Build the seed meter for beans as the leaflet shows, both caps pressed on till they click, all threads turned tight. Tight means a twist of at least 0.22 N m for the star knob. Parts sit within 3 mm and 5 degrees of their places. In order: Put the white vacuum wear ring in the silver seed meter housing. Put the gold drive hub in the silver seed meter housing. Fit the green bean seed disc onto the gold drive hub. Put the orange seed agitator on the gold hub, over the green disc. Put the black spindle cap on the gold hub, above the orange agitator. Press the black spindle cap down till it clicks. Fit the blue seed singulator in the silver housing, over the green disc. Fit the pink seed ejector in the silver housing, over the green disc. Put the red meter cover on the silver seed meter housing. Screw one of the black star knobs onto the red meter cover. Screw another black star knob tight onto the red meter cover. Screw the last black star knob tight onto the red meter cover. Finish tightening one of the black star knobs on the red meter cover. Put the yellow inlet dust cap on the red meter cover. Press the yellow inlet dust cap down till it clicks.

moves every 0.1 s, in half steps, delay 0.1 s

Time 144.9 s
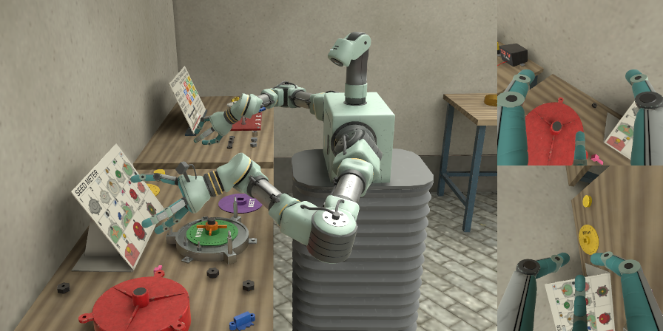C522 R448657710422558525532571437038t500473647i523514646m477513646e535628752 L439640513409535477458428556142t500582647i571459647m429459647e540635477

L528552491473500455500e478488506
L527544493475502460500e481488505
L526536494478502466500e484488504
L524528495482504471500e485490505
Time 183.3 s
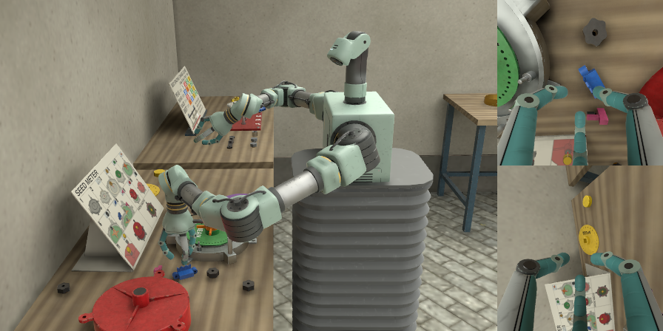C522 R448657710422558525532571437038t500473647i523514646m477513646e535628752 L445702570500600500540500408039t500527647i524486647m476486646e494646518

L503504495t500496498i494503498m505503498
L503504495500496500500t500497500i497501500m502501500
L503504495t500496499i496502499m504502499
L503504495502496501500t500493498i492505497m508505497
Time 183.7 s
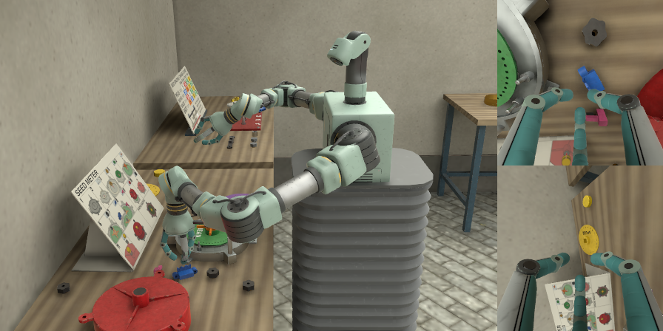C522 R448657710422558525532571437038t500473647i523514646m477513646e535628752 L445703569500600500541500409025t500520646i517490646m482490646e494647518

Lt500500501i500500501m501501501
L502504497t500499500i498502500m502501500
L501506498t500503502i503498502m497498502
Li502499501
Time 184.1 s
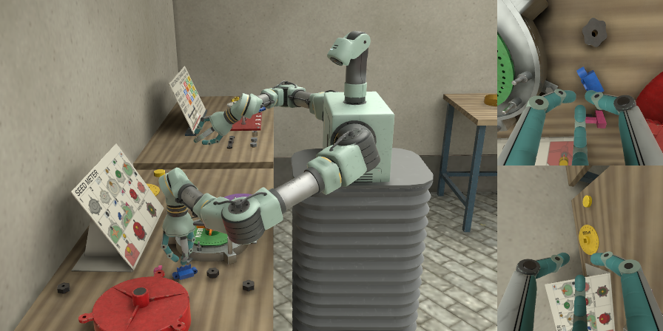C522 R448657710422558525532571437038t500473647i523514646m477513646e535628752 L445704569499600500542500409018t500518646i514492646m486492646e495647518

hold
L503500499
hold
hold
L504502500
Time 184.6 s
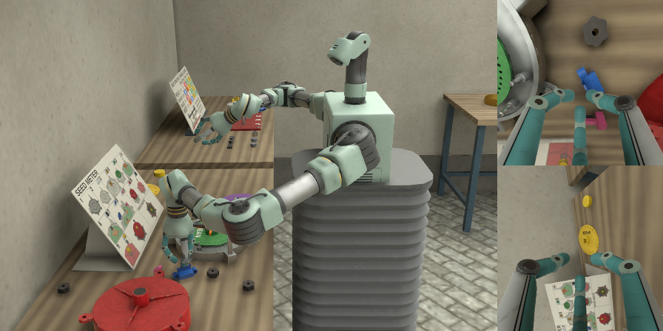C522 R448657710422558525532571437038t500473647i523514646m477513646e535628752 L445705569499600500542501409022t500519647i516491647m484491646e495648518

L504506500499498497500
L504508500
hold
L503506499500500500500
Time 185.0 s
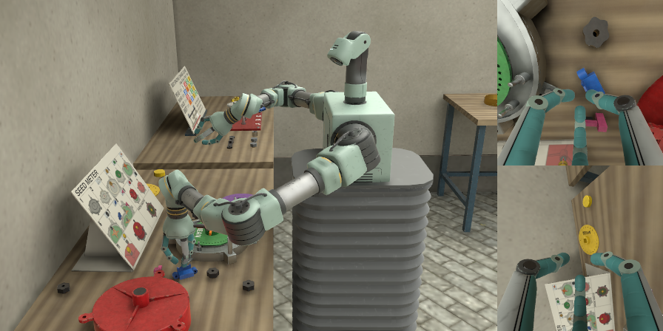C522 R448657710422558525532571437038t500473647i523514646m477513646e535628752 L445706569500600500543500410021t500518646i516491647m484491646e495648518

L502504501t500501500
L502504504
L500502507
L498498508
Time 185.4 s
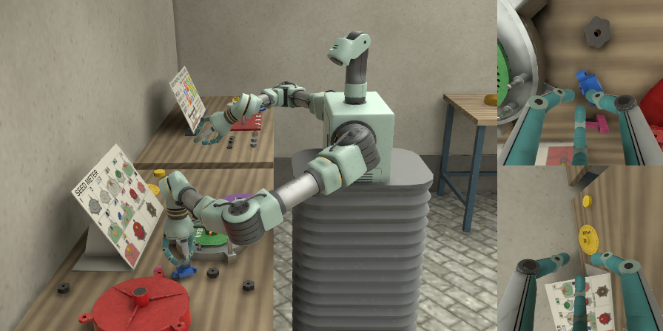C522 R448657710422558525532571437038t500473647i523514646m477513646e535628752 L445707569500600500543500410022t500519646i516491647m484491646e495649519

L497498510
L496498511
L496500511
L496502511
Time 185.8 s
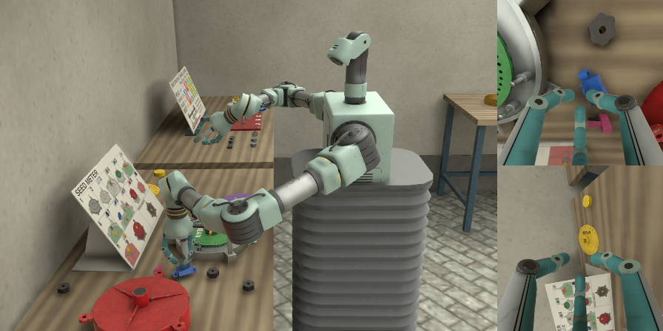C522 R448657710422558525532571437038t500473647i523514646m477513646e535628752 L444707571500600500543500410022t500519646i516491647m484491646e494649520

L496504511
L496504511
L497506510
L497506510
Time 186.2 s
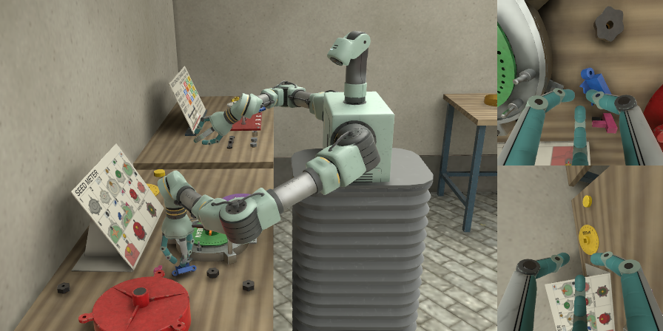C522 R448657710422558525532571437038t500473647i523514646m477513646e535628752 L443708573500600500543500410022t500519646i516491647m484491646e493649522

L498506512
L498504512
L495502513
L496494511
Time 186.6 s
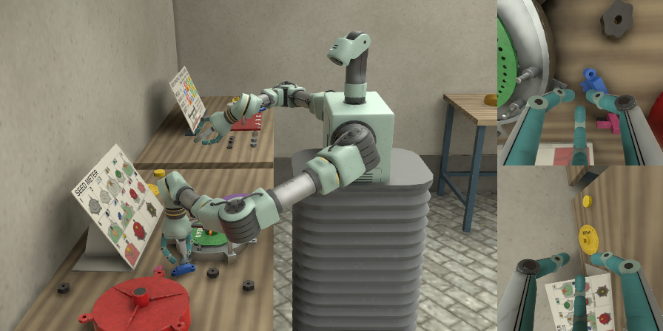C522 R448657710422558525532571437038t500473647i523514646m477513646e535628752 L443709575500600500543500410022t500519646i516491647m484491646e492650524

L497486510
L500470504
L503460499
L504464498
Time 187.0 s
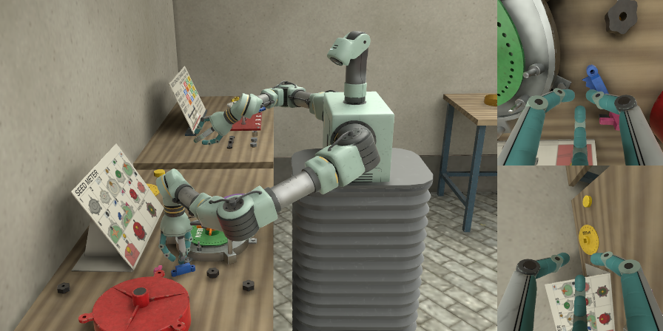C522 R448657710422558525532571437038t500473647i523514646m477513646e535628752 L442706576500600500543500410022t500519646i516491647m484491646e491648525

hold
hold
hold
hold
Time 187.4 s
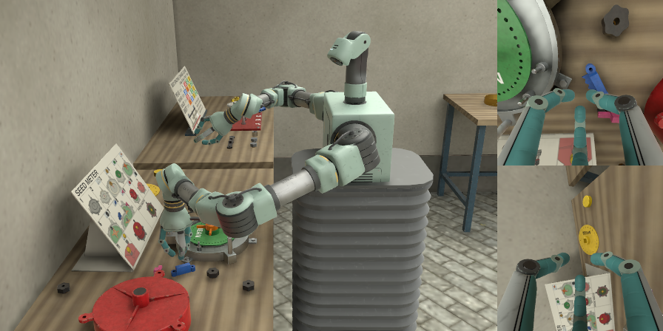C522 R448657710422558525532571437038t500473647i523514646m477513646e535628752 L442704576500600500543500410022t500519646i516491647m484491646e491646525

L509486484t500504500i504497500m496498500
L515474470t500508500i507496500m493496500
L520462456
L522460453e516482461
L518468464i502499500e514492471
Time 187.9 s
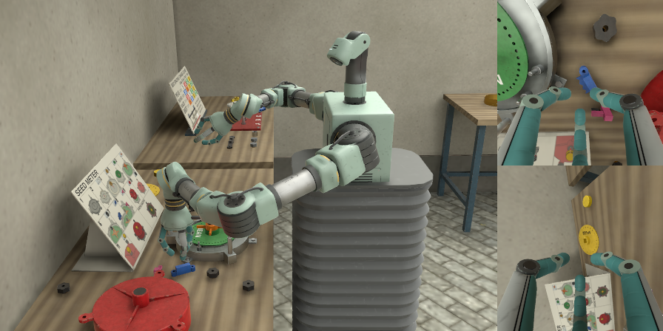C522 R448657710422558525532571437038t500473647i523514646m477513646e535628752 L444700571500600500543500410036t500527646i522487647m478487646e493644519

Le508498486
L505492491500498500500
hold
hold
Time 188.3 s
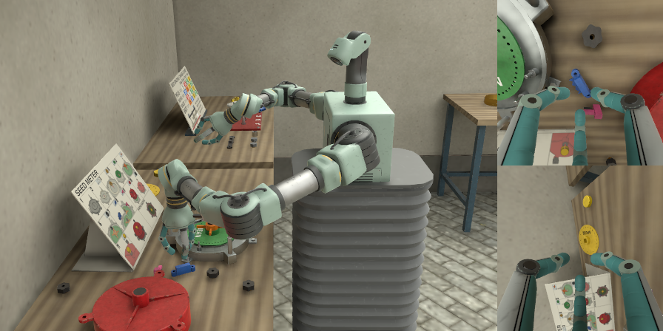C522 R448657710422558525532571437038t500473647i523514646m477513646e535627752 L445698568500600500543500410038t500527646i523487647m477487646e494643517

L503498499
L503500499
L503516499500502500500
L503536499
L503554499
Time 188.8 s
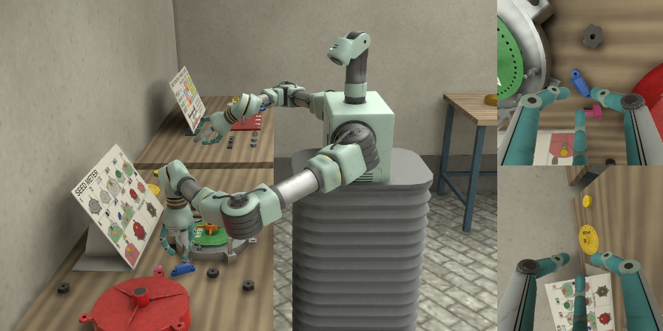C522 R448657710422558525532571437038t500473647i523514646m477513646e535627752 L445699569500600500543500410038t500527646i523487647m477487646e494645517

L503562499500502500500
L503556499
L503546499
hold
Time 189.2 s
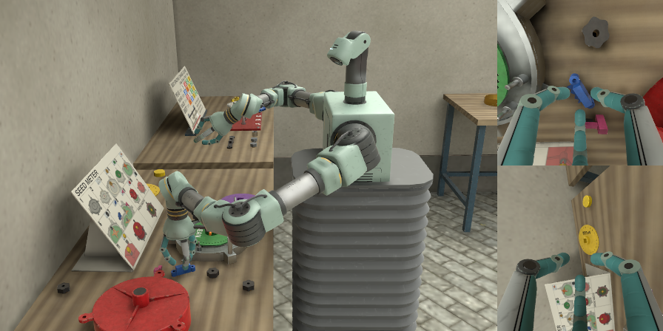C522 R448657710422558525532571437038t500473647i523514646m477513646e535627752 L445708569500600500542500409038t500527646i523487647m477487646e495650519

L503514499
hold
Lt500496500i496502500m503502500
Lt500489500i490506500m510506500
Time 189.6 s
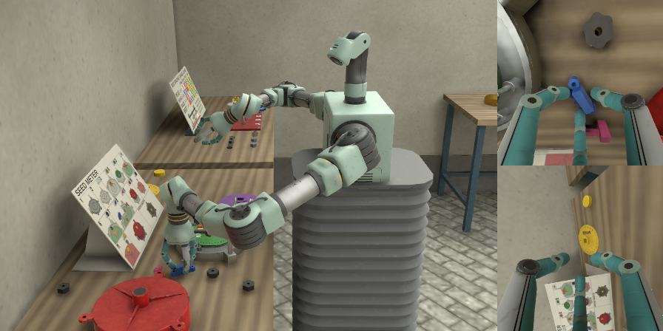C522 R448657710422558525532571437038t500473647i523514646m477513646e535627752 L445710569500600500542500409036t500526646i523487647m477487646e496651519

Lt500489500i490506500
Lt500488500i489506500m510506500
Lt500499499i497502498m502501499
Lt500496497i495504496m504504496
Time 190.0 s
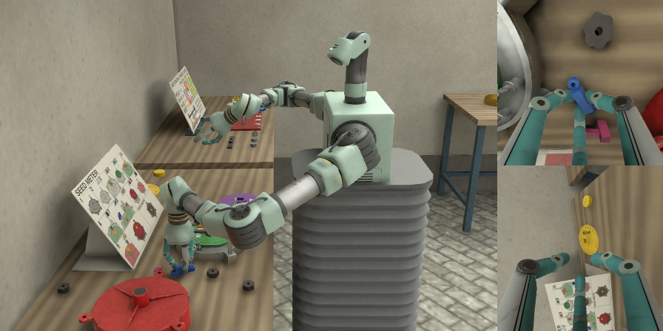C522 R448657710422558525532571437038t500473647i523514646m477513646e535627752 L445710569500600500542500409018t500517648i513491648m486491647e496651519

Lt500494495i494506494m507506494
Li495505496m506505496
Lt500492497i493505497m506505497
Li494505497
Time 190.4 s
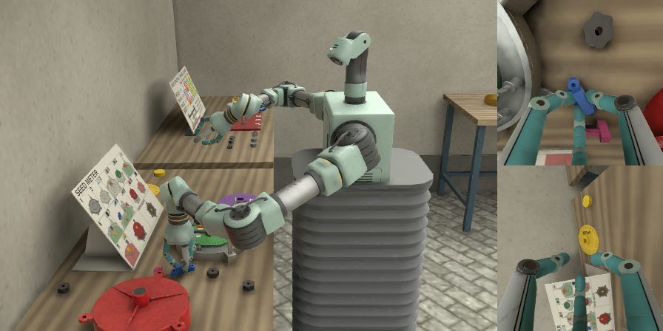C522 R448657710422558525532571437038t500473647i523514646m477513646e535627752 L445710569500600500542500409014t500518646i511492644m489492644e496651519

hold
hold
hold
hold
hold
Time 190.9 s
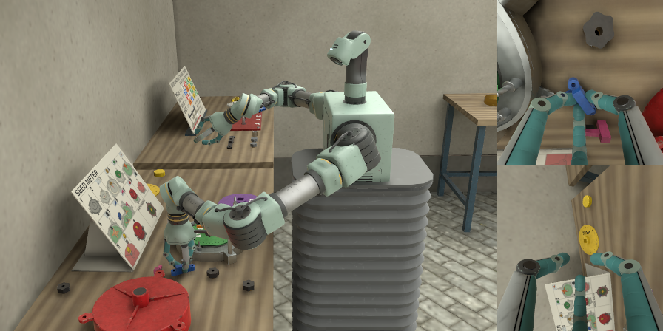C522 R448657710422558525532571437038t500473647i523514646m477513646e535627752 L445710569500600500542500409012t500518646i509492644m490492644e496651519

L501496498i497506498
hold
hold
L503472499500502500500i496505497m504504498
L503450499500506500500
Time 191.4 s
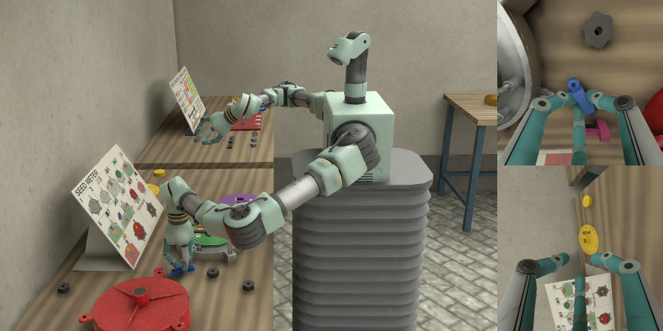C522 R448657710422558525532571437038t500473647i523514646m477513646e535627752 L445710569500600500542500409012t500518646i509492645m490492644e496651519

L502434501499520502500
L504432505499534502500
L506436510496546502500
L507440516496552502500
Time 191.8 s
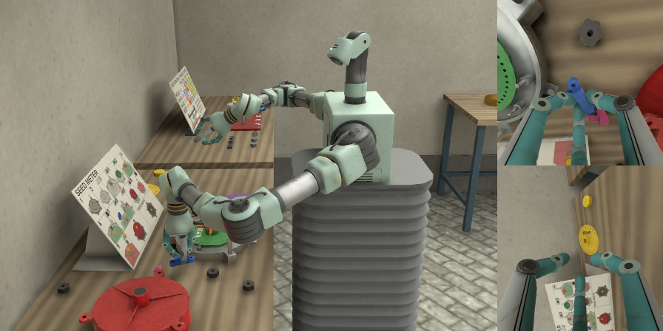C522 R448657710422558525532571437038t500473647i523514646m477513646e535627752 L446701569499600499530500405012t500518646i509492644m491492644e494646518

L507444525495554501500
L509450533496554500500
L511456541496554500500
L513464546496554500500
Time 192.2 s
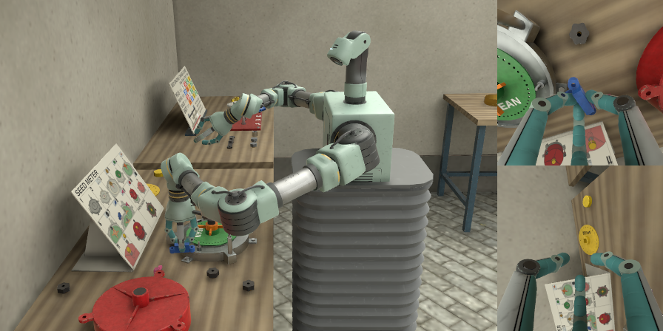C522 R448657710422558525532571437038t500473647i523514646m477513646e535627752 L446693573498600497502497400012t500518646i509492644m491492644e492641520

L514472552496554500500e482502540
L515478555495554501500e480502544
L516484557495554501500e480506546
L516488557495554501500e482508547
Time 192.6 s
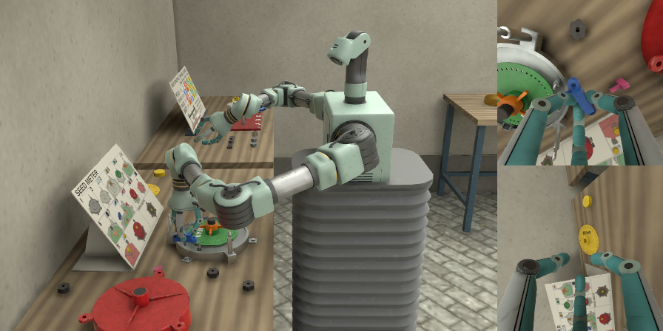C522 R448657710422558525532571437038t500473647i523514646m477513646e535628752 L448690581497600495474495403012t500518646i509492644m491492644e489641526

L516490557496554500500
L516492557496552500500
L515494550496546500500
L513496542496540500500
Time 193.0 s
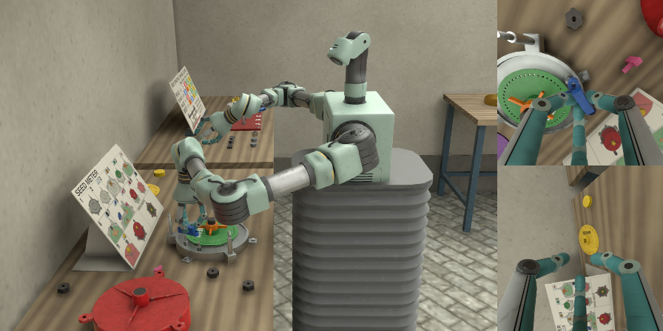C522 R448657710422558525532571437038t500473647i523514646m477513646e535627752 L450689590495600494449492414012t500518646i509492644m491492644e486642533

L509496528
hold
L502498504500506500500
hold
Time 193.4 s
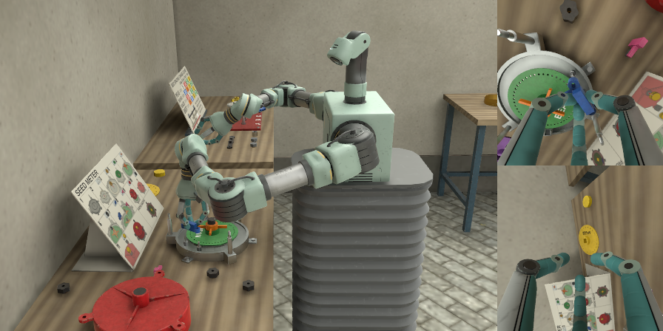C522 R448657710422558525532571437038t500473647i523514646m477513646e535627752 L451689594495600493440491420012t500518646i509492644m491492644e485642536

hold
hold
L504522500497500501500
L505544503496500502500
L505550503
